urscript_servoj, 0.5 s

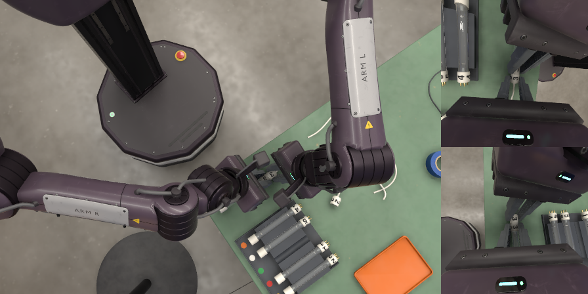R joints 30 27 -49 87 -51 -30 20, 509 -2 20, 28 50 -82, 96 -16 23, 17. L joints 71 5 -93 42 -77 9 28, 519 30 18, -24 -22 -95, -97 15 21, 18. Torso joints 777. Camera 486 -112 785, -12 12 -99, 68 73 0
servoj([0.5236, 0.4775, -0.8599, 1.5260, -0.8859, -0.5187, 0.3443]) # right
rq_move(217) # right
servoj([1.2366, 0.0928, -1.6234, 0.7315, -1.3373, 0.1614, 0.4957]) # left
rq_move(213) # left
set_torso([0.777])

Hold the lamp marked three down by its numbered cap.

servoj([0.5158, 0.4917, -0.8549, 1.5378, -0.8902, -0.5101, 0.3431]) # right
rq_move(254) # right
servoj([1.2513, 0.1039, -1.6714, 0.7701, -1.3042, 0.2061, 0.5220]) # left
rq_move(254) # left
